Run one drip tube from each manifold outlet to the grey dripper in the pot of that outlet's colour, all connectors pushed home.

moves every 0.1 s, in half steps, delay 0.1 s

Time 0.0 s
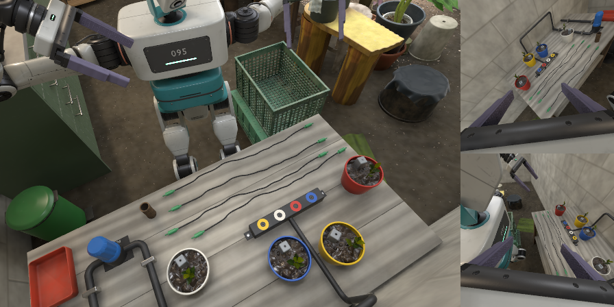C557 R431600374572568513513506401128e333610373 L551617408505568427405526517128e558624510

hold
R500494500 L500494500
R500480500e500482500 L500480500e501482498
R500464500e500464500 L500466500e500464500
R499456502e500456500 L500456500e500456500
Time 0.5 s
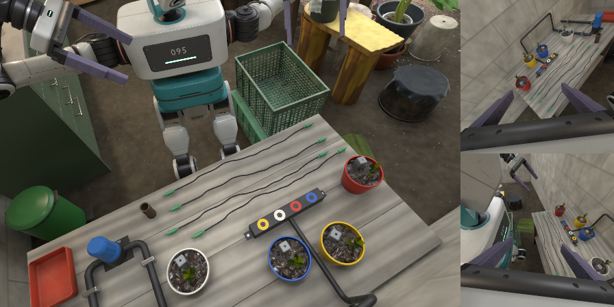C557 R431595374572568513513506401128e333606373 L551613408505568427405526517128e558620510

R500458500e501458498 L500456500e501456498
R500464500e497460500 L500464500e498462503
R500478500e496474502 L500478500e495474504
hold
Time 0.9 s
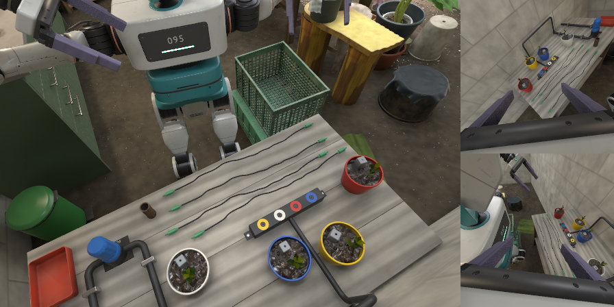C557 R431588375572568513513505401128e333598373 L551605408505568427405526517128e558612510

hold
hold
hold
hold
B500500505
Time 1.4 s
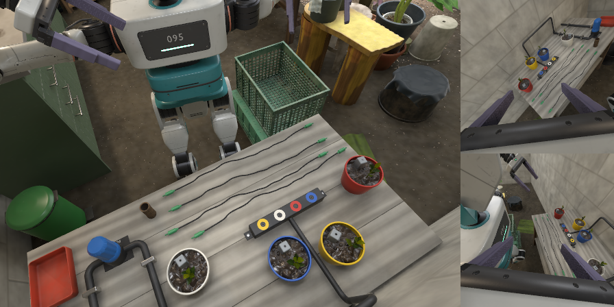C557 R431588374572568513513506401128e333598373 L551605408505568427405526517128e558612510

B502500519
L502500501 B504500537
R503500500 B505500549
R503500500 L502500501 B505500550
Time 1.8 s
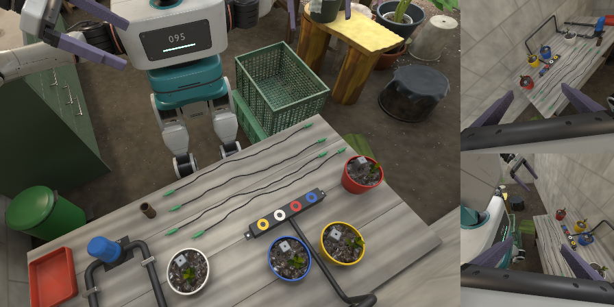C557 R437588373571568519521506402128e341598362 L554605416511568428404526510128e552612520

B504500540
B502500523
L499500499
R497500500 L499500499
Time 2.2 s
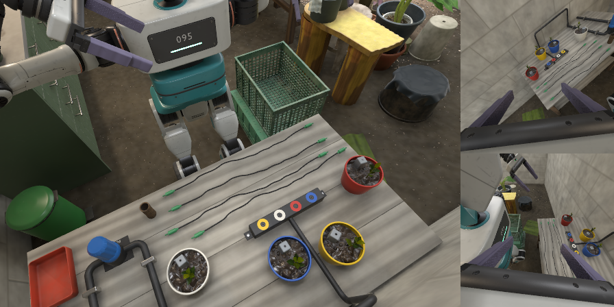C557 R446588372569568526531506405128e350598353 L558605427518568429403526500128e546612528

hold
hold
hold
R505498485500500500460 L509496492500500500460
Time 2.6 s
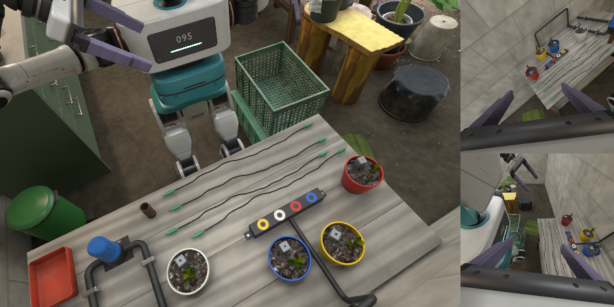C557 R446588372569568526530506405128e349598353 L558605426518568429403526500128e547612528

R511498468499500501460 L519494479503502500460
R520514445497498508460 L531506460509504497460
R526532429494498514460 L537522446514508495500
R529550423490496521460 L536538439520514492460
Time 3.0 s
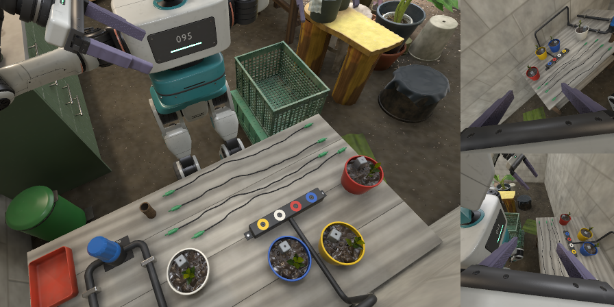C557 R449590363566571525531505405088e355597350 L563606420517571432404527504111e554607520

R527560427487494527460 L531548440526516489460
R523558440487496527460 L524548450524514491460
R518554450488496522468 L517546457521514491469
R515550455488496519500 L514542462520512492500
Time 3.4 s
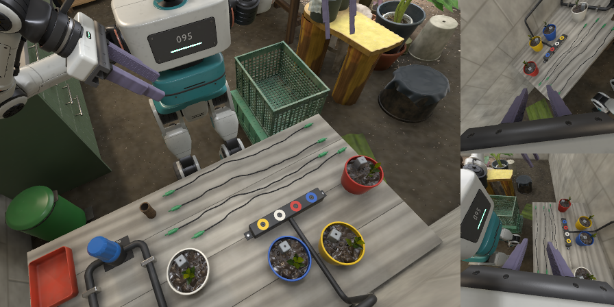C557 R454602348551584521534503406034e367596345 L569616408515582444407531520031e569607502

R517550457488498519500 L514544465520510492500e567582362
R517552459488498519500 L514546465520510492500e540562385
R515556461488496519500 L509544463521514491500e521526417
R517566454488496522500e541494494 L510552461524516491500e509510434
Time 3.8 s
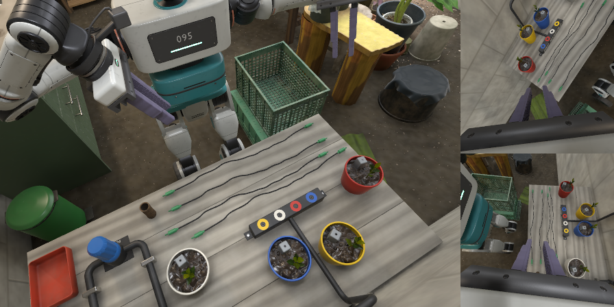C557 R458613339537592515536500407031e375596343 L572625400515589456411532534030e578619478

R521576447487494527500e544482497 L514564454529516489500e507502438
R523580445484494529500e551488496 L514570451530518488500e506496439
R520584448484494529500e560502493 L511570454530518488500e503492445
R517586451485494528500 L511572456529518489500e501490446
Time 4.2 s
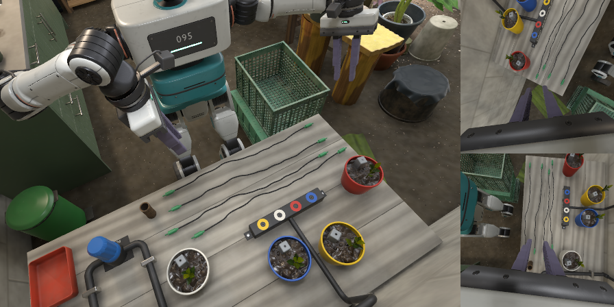C557 R462630327516598506541499409031e386594341 L574640390517595474419529552030e579619464

R518586452485494528500 L512574458529518489500e499488446
R518588455484496529500 L511574459529518489500e497486445
R517588457484496529500 L510576461529518489500
R515590458485494528500 L509578463529518489500
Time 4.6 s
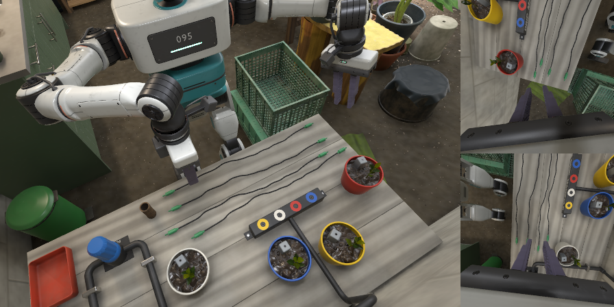C557 R466650317494600496544499410031e401598341 L577656381523597494430521568030e578617451

R515592458485494528500 L509580466530518488500
R512592461484494529500 L511578471530520488500
R508592465485494528500 L512580475529518489500e482478443
R504592466487494524500 L513580479524516491500e482470449
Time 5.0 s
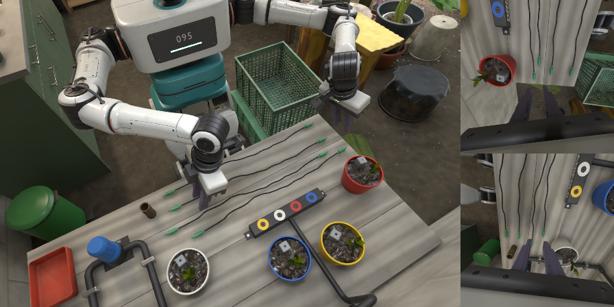C557 R469670308472595484549500413031e418606343 L579673373531594513442508581030e574618435

R499590467488494519500 L517574483519514491500
R495580474491496511500 L514570492511510495500
R492566483494498506500 L516558499504504499500
R489546488 L511540503
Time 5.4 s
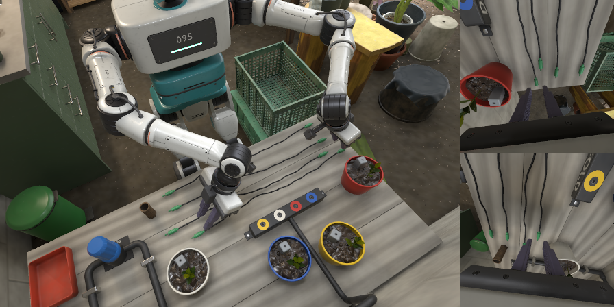C557 R468689302461589477552500414031e426617346 L583689371538590522449500586030e571621429

R492528491 L507526504500500500500
R494514494 L506510503
hold
L500500500
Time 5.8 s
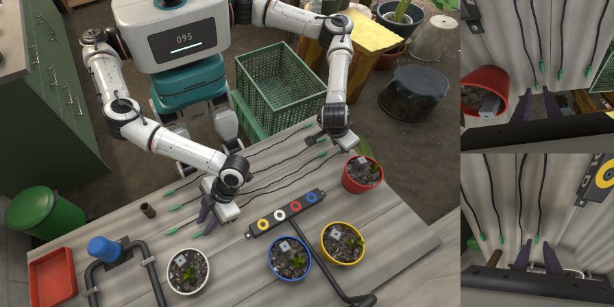C557 R467694300460589476552500414031e426619346 L584694371538590523449500586030e571622429

hold
R500500500500500500493 L500502500500500500493
R499506501 L501506501
R496512498 L504512502
R492520497 L510522505
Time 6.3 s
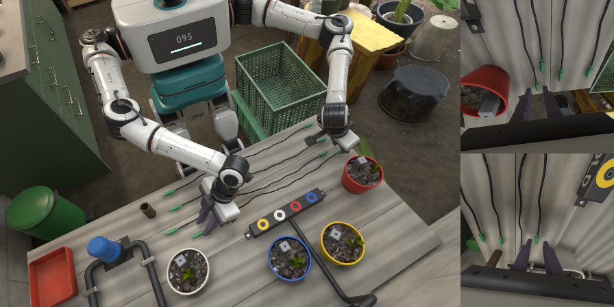C557 R466695300460589476552500414031e426619346 L584695371538590522449500586023e571623429

R489526494 L511528506
R489528494501500499500 L511528506
R490524495 L511524506
R493518496 L508520506
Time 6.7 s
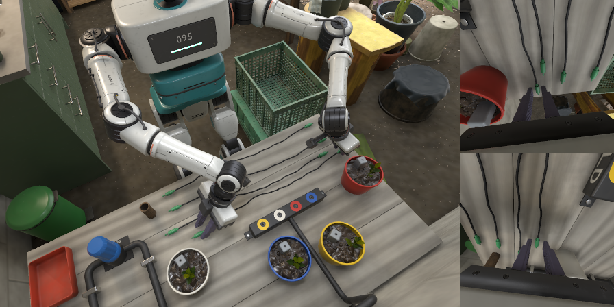C557 R464700299461589477552500414031e424622345 L587701372538590523449500586023e571625430

R494514497 L506514503
R494510497 L504510502
R496508498 L503506503
R499504499 L501504501
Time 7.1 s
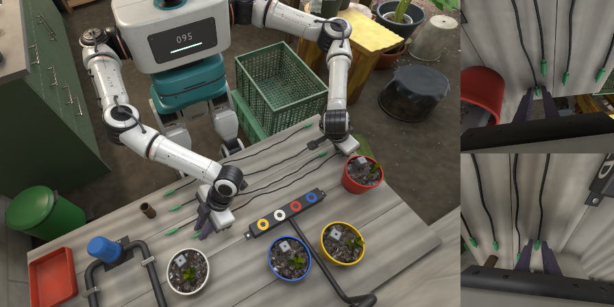C557 R463703299461589476552500414024e423623345 L588703373538590522449500586023e571626431

hold
hold
R500500500500502500477 L501504501500500500477
hold
R501502499500500500500
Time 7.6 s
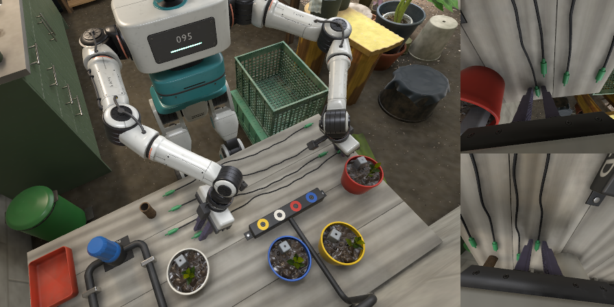C557 R463703299461589477551500414024e424623345 L588703373538590522449500586023e571626431

hold
hold
hold
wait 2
R500484500 L500486500
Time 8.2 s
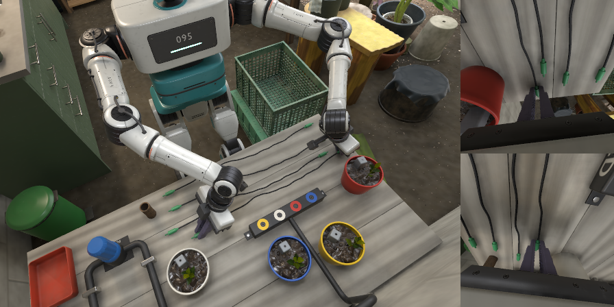C557 R463703298461589477551500414011e424624345 L588703373538590522449500586011e571626431

R501464501 L500466500
R503436500 L499436499499498501500
R504416502502504496500 L496416498497496503500
R507406502502508487500 L492406497490490507500
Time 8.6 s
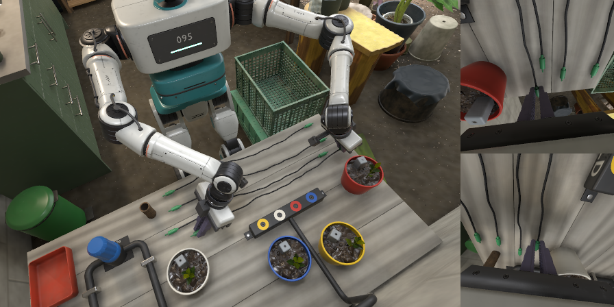C557 R463693299461589477551500414011e422616344 L588694373537590522448501586011e573621433

R510404499502514482500 L490404493483486511500
R516410499502518476500 L490410490480482514500
R518422499504518472500 L489422488477480514500
R520430495502518470500 L485430484474478513500
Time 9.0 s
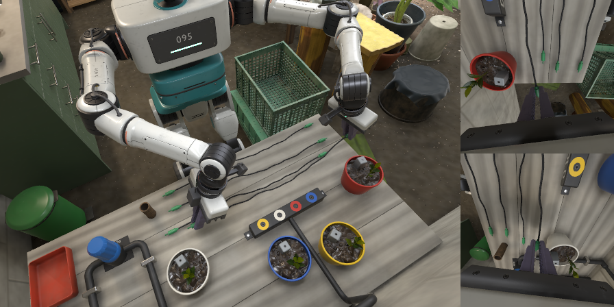C557 R466673299474595481541494409011e414606342 L586673371527595513439507579011e575614438

R523436492502520470500 L483434483473478515500
R527442494502520470500 L484440480474480516500
R530446494501518469500 L482448478473482515500
R533450491501518469500 L480452473471482513500
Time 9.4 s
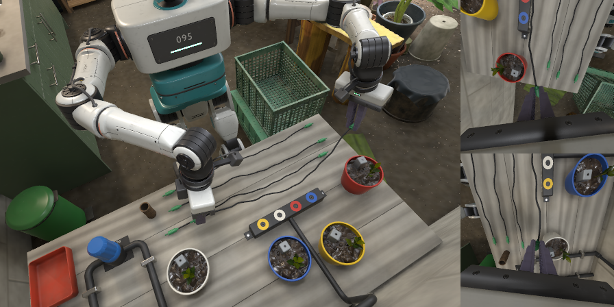C557 R471659297494599486525488404011e409601341 L582659367515599496426514566011e576611443

R534456490501516469500 L477456472473482515500
R537462490499516467500 L477462470473482515500
R540468490499516467500 L475468468470482515500
R544476488499514467500 L473476468470484515500
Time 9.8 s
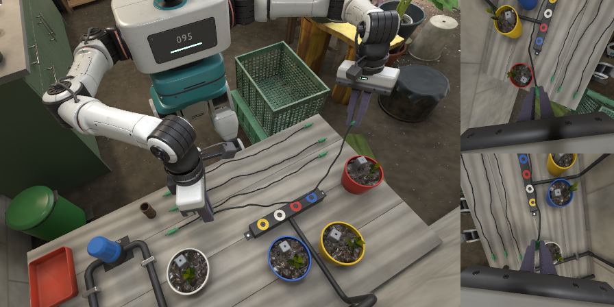C557 R479650295516598485509484402011e404600341 L577650361507597476416518551011e578611448

R547484489499514467500 L471482467470484515500
R547488489498514466500 L468488464470486515500
R547492489498512466500 L468494464469486513500
R550498489500510465500 L468496464469488513500e505512531
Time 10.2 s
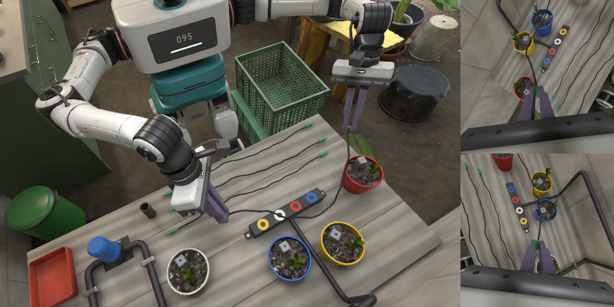C557 R489646293538591482494483402011e399604339 L570646353501589455409519536011e579614454

R550500489500510465500 L468498464468490516500e505512534
R548500487500510465500 L468500464468490516500
R548500490500508465500 L468500464468490516500
R547500489501506463500 L470502465467490518500
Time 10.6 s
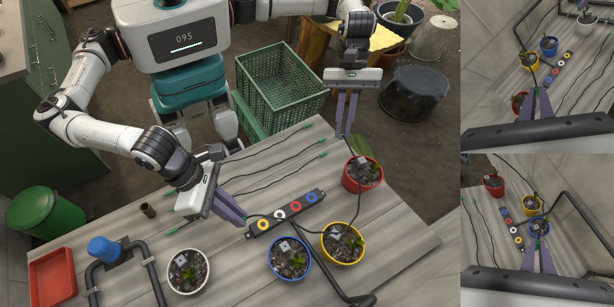C557 R500646290559578478482486403011e395611338 L563646345496576435404515524011e579617460

R546504490502506465500 L471508467467492518500
R546508490502506465500 L473516465468492516500
R546514490502506465500 L474526464468494516500
R544524488502506465500 L476546463470494518500
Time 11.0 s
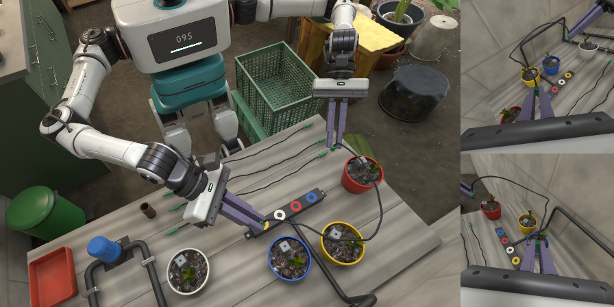C557 R511647288576560476475493403011e393621338 L557649338493558419401507514011e579622465

R546534490502504470500 L476564463474494516500
R543544490502502482500 L478580465484498509500
R536548491 L485590470493500504500
R527548494499500499500 L494590476
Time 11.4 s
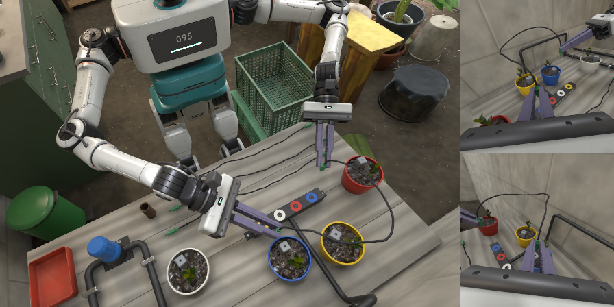C557 R520655286585546475472500404011e398631340 L552664330490544411401500511011e578632462

R520544495 L498582480e491536479
R514536495 L499568484
R510528496 L497556489
R507520499 L499540493
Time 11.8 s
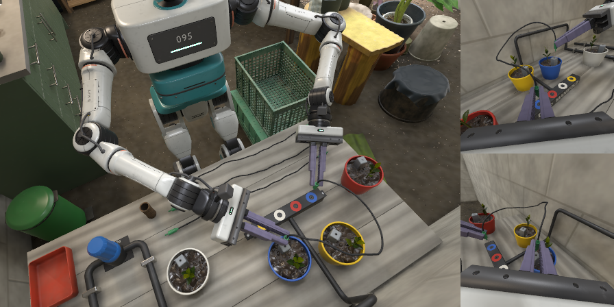C557 R524664284585546475472500404011e403635341 L552681326490543410401500511011e576640458

R506514500 L500526494
R503508500 L500512497
hold
hold
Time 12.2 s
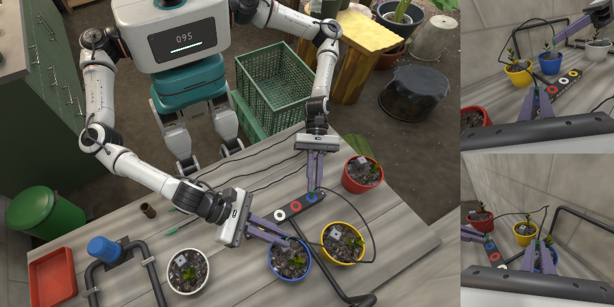C557 R525667284585546475472500404011e404636341 L551686325490543410401500511011e575642457

R500500500
hold
hold
hold
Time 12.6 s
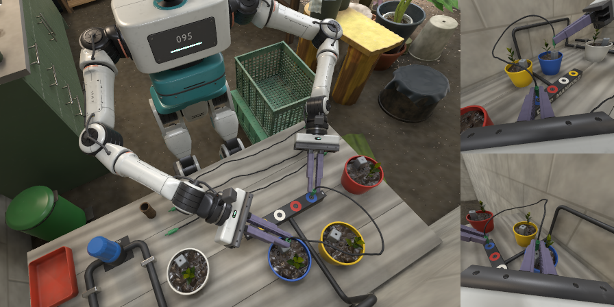C557 R525667284585546475472500404011e404636341 L551686325490543410401500511011e575642457

hold
hold
hold
hold
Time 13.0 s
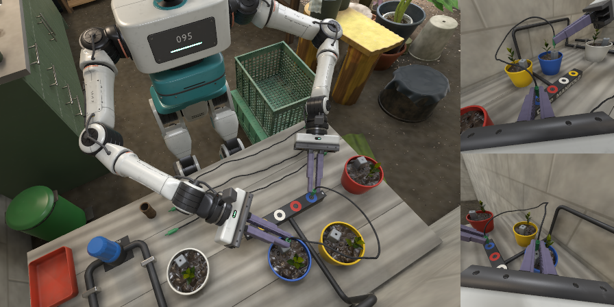C557 R525667284585546475472500404011e404636341 L551686325490543410401500511011e575642457

hold
hold
hold
hold
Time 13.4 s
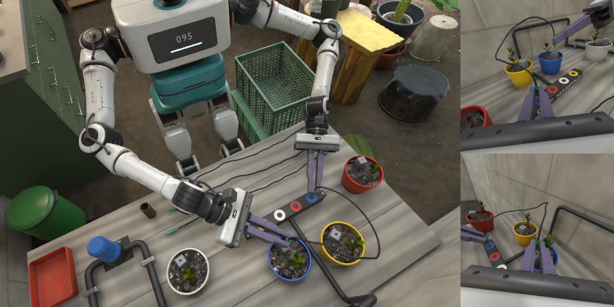C557 R525667284585546475472500404011e404636341 L551686325490543410401500511011e575642457

hold
hold
R497504497 L501504499
R497508494500500497500 L503508497
R499512496 L501512499
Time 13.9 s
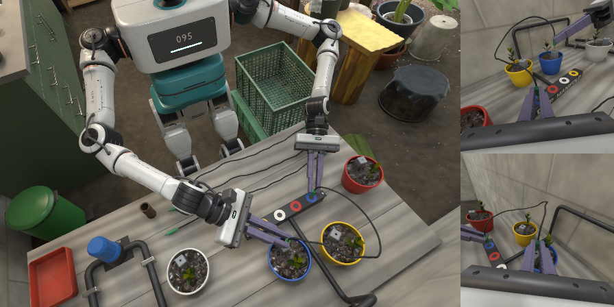C557 R525668284586545475472500404011e404637342 L552687325490543410401500511011e575642457

R499512499 L501514499
R500512500 L500512500
R500512500 L500512500
R500512500 L500514500
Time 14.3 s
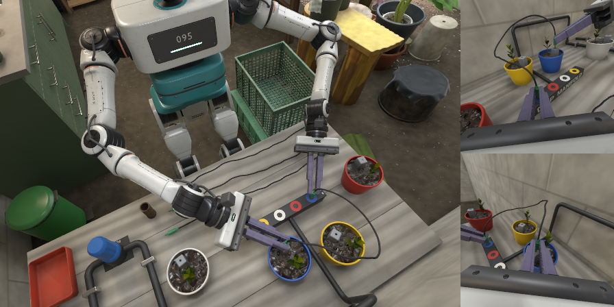C557 R525670283586545475472500404011e404639342 L552690325490543410401500511011e574644457

R500516500 L500516500501500499500
R500524500501500504500 L501524501504500499500
R497532500503500506500 L503530503507498499500
R497540500504500507500 L506536503508498500500
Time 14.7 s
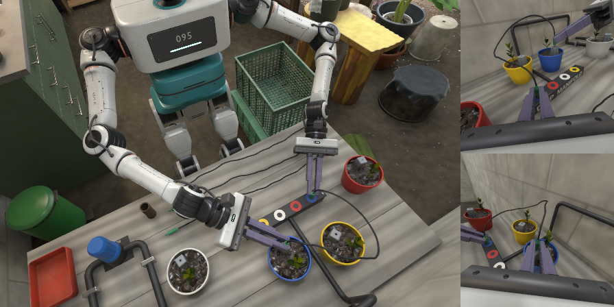C557 R525671283586544475472500404011e405640343 L552691324490543410401500511011e574645456

R497546500504498510500 L507546504511498500500
R496554501504498513500 L508552506514498500500
R496562501505500514500 L510560507516498499500
R494566500508500514500 L508560509516498499500
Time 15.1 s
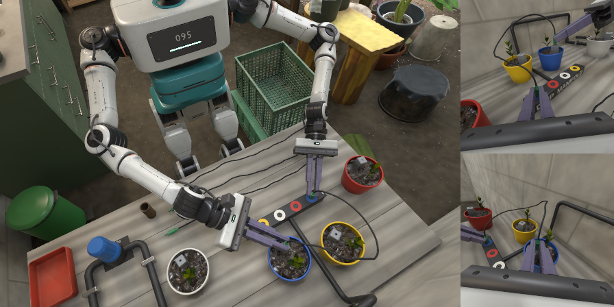C557 R525673283586545475472499404011e406641343 L552692324490543410401500511011e573645456

R494562500 L510560507e500496489
R494564500 L510562507
R494564500507498516500 L510562507518496499500
hold
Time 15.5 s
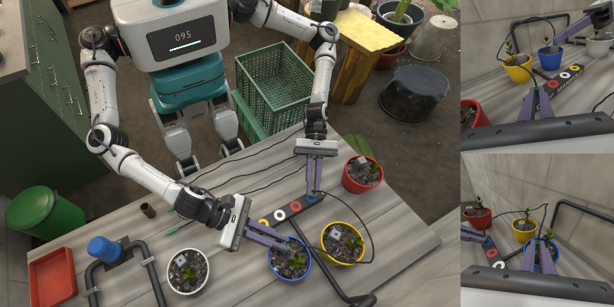C557 R525673283586544475472500404011e407641343 L552692325490543410401500511011e574645455

hold
hold
hold
hold
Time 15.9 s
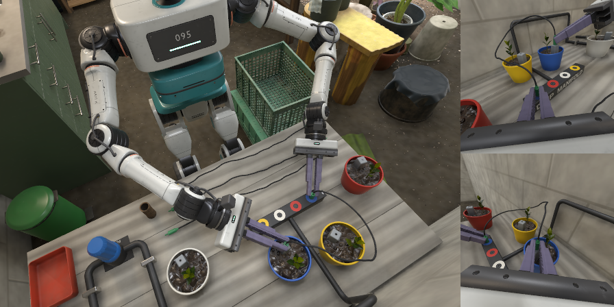C557 R525673283586544475472500404011e407641343 L552692325490543411401500511011e574645455

hold
R496546501504500510500 L508544506513498499500
R497528500503500506500 L506526503507498499500
R500512500503500503500 L503510500503498500500
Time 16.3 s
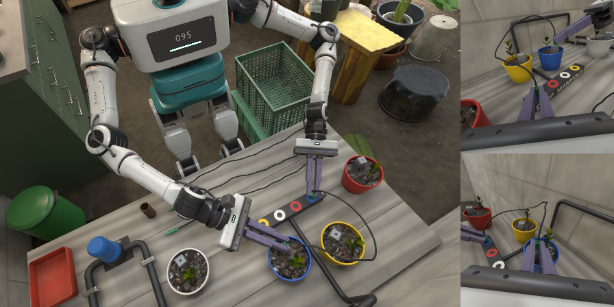C557 R525673283586544475472500404011e405641343 L552692325490543410401500511011e574645456

R500498500501500501500 L501498499500500500500
R500496500500500500500 L501496499
R500494500 L501494499
hold
